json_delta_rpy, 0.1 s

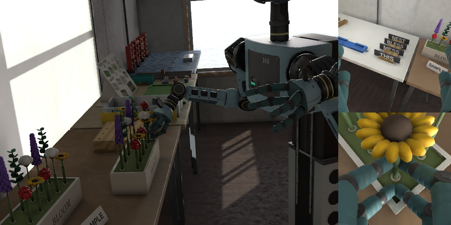R 399 -412 119, 71 29 -64, 39 -92 2, 2, tips 20 -8 130, 19 11 131, -19 5 130, -19 -5 130. L 373 431 436, 96 -14 -23, -11 -99 13, 112, tips 19 66 131, 19 -66 131, -19 -66 131, -19 66 131. Base. Camera 900 1300 752, -31 -90 -29, -94 35 -8

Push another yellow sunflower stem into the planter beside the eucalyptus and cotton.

{"right": {"position": {"x": -5.9, "y": -3.9, "z": 1.5}, "grip": 0.05, "thumb": {"thumb_x": 0.2, "thumb_y": -2.0, "thumb_z": 0.0}, "index": {"index_x": 0.0, "index_y": 2.7, "index_z": 0.2}, "middle": {"middle_x": 0.0, "middle_y": 2.3, "middle_z": 0.2}, "ring": {"ring_x": 0.0, "ring_y": -2.3, "ring_z": 0.1}}, "left": {"position": {"x": 0.7, "y": -0.6, "z": 0.0}}}
